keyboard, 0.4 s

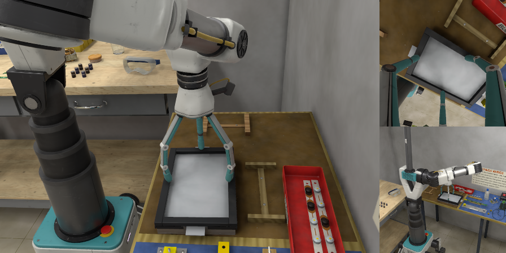R -12 479 612, 0 100 2, -8 2 -100, 137, tips 0 -77 201, 64 37 202, -64 37 202. Camera 1234, -4 52 85, 100 7 0

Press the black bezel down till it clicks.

> z16 thumb 0 -1 -1 index 1 1 -1 middle -1 1 -1
